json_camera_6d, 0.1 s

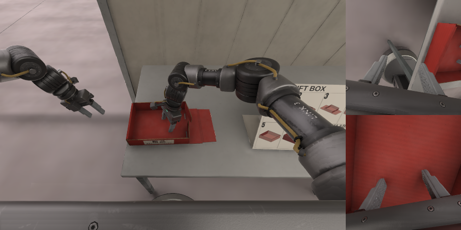R -28 43 741, -21 64 74, -44 -73 52, 72. L -347 -9 664, 35 54 77, 94 -19 -29, 63. Base. Head 0 55. Camera 1448, 0 -58 -82
{"right": {"position": [-0.028, 0.043, 0.741], "rotation": [-0.874, 0.217, -0.435, -0.440, -0.734, 0.517], "gripper": 0.072}, "left": {"position": [-0.347, -0.009, 0.664], "rotation": [0.004, -0.821, 0.571, 0.938, -0.194, -0.286], "gripper": 0.063}, "base": [0.000, 0.000, 0.000], "head": [-0.001, 0.959]}

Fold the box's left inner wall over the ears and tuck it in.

{"right": {"position": [-0.034, 0.048, 0.749], "rotation": [-0.779, 0.364, -0.510, -0.604, -0.655, 0.455], "gripper": 0.072}, "left": {"position": [-0.369, -0.007, 0.670], "rotation": [0.004, -0.816, 0.578, 0.922, -0.220, -0.318], "gripper": 0.066}, "base": [0.000, 0.000, 0.000], "head": [-0.002, 0.959]}
